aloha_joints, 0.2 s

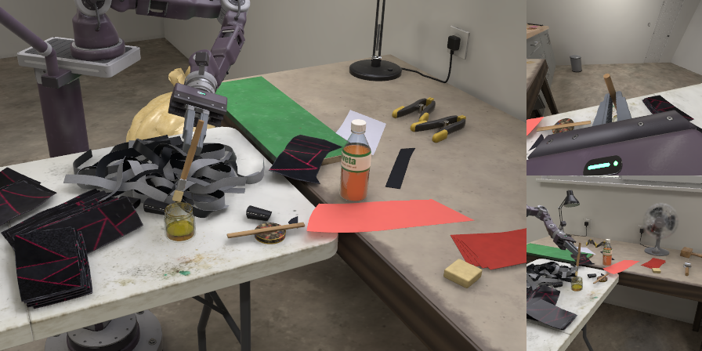R joints -39 97 -59 119 36 -16 -129, 490 -274 183, 32 -90 -31, -85 -41 33, 11. Camera 1019 -1301 742, -31 82 -48, 94 35 0
[-0.682, 1.697, -1.031, 2.085, 0.622, -0.279, -2.252, 0.10]

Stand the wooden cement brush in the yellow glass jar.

[-0.711, 1.754, -1.035, 2.085, 0.650, -0.291, -2.261, 0.00]
